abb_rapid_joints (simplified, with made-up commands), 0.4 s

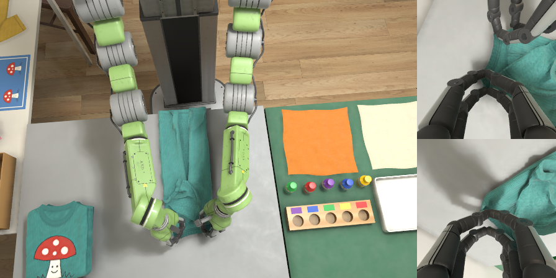R joints -7 22 41 36 157 104 7, 660 -81 51, 18 20 -96, -85 53 -5, 0, tips 18 1 143, 18 10 143, -18 5 144, -18 -4 144. L joints -10 23 24 57 48 -105 66, 652 31 50, 24 -31 -92, -92 -39 -11, 0, tips 19 2 146, 18 -7 148, -18 -4 147, -18 9 145. Torso joints 693. Base. Camera 725 21 1179, -32 3 -95, 10 99 0
T_ROB_R: MoveAbsJ [-7.3,21.6,40.9,35.6,157.3,103.7,6.8], v10, fine, tool0;
T_ROB_R: g_MoveTo 0.0;
T_ROB_R: Set_thumb [18.2,0.6,142.6];
T_ROB_R: Set_index [18.4,10.1,143.3];
T_ROB_R: Set_middle [-18.4,4.7,144.1];
T_ROB_R: Set_ring [-18.4,-4.4,143.7];
T_ROB_L: MoveAbsJ [-10.0,22.8,23.7,57.4,48.1,-104.5,65.9], v10, fine, tool0;
T_ROB_L: g_MoveTo 0.0;
T_ROB_L: Set_thumb [19.0,2.3,146.4];
T_ROB_L: Set_index [18.4,-6.5,147.7];
T_ROB_L: Set_middle [-18.4,-3.7,147.5];
T_ROB_L: Set_ring [-18.4,9.2,145.5];
Set_torso [693.4];
Set_base [0.0,0.0,0.0];

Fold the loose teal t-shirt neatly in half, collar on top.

T_ROB_R: g_MoveTo 7.2;
T_ROB_R: Set_thumb [18.2,-8.5,146.8];
T_ROB_R: Set_index [18.4,14.4,146.8];
T_ROB_R: Set_middle [-18.4,10.7,147.1];
T_ROB_R: Set_ring [-18.4,-12.6,146.1];
T_ROB_L: Set_thumb [18.8,-28.6,124.2];
T_ROB_L: Set_index [18.4,38.6,111.7];
T_ROB_L: Set_middle [-18.4,40.3,110.9];
T_ROB_L: Set_ring [-18.4,-32.3,115.6];
Set_base [0.1,0.2,0.0];
